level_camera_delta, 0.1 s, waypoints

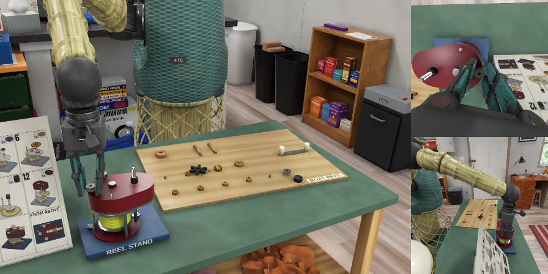R -241 478 782, -1 100 0, -99 -1 -14, 24. Camera 631, 1 42 91, 100 -2 0

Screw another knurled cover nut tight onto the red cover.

R500501500501397500500
